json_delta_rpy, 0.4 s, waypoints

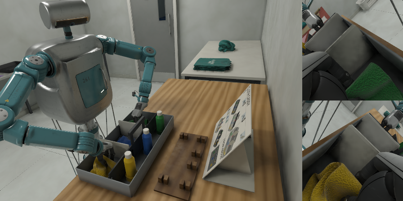R 351 -266 37, 0 0 -100, 1 100 0, 0, tips 15 33 124, 21 47 125, 3 46 125. L 351 46 36, -1 0 -100, 1 100 0, 0, tips 16 -28 123, 21 -43 123, 4 -42 123. Base. Camera 867 -792 678, -40 80 -45, 91 40 -9

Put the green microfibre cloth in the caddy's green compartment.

{"right": {"position": {"x": 0.0, "y": 7.6, "z": -9.0}, "rotation": {"roll": 0.1, "pitch": -0.2, "yaw": 0.0}, "thumb": {"thumb_x": 3.5, "thumb_y": 30.9, "thumb_z": -13.0}, "index": {"index_x": -3.4, "index_y": -19.6, "index_z": -10.3}, "middle": {"middle_x": 2.7, "middle_y": -9.2, "middle_z": -5.4}}, "left": {"position": {"x": -0.4, "y": -6.3, "z": -9.0}, "rotation": {"roll": 0.0, "pitch": -0.1, "yaw": 0.1}, "thumb": {"thumb_x": 1.8, "thumb_y": -28.0, "thumb_z": -10.3}, "index": {"index_x": -2.5, "index_y": 15.4, "index_z": -8.7}, "middle": {"middle_x": 0.6, "middle_y": 5.4, "middle_z": -3.1}}, "base": {"forward": 0.1, "left": 0.1, "turn_left": 0.0}}
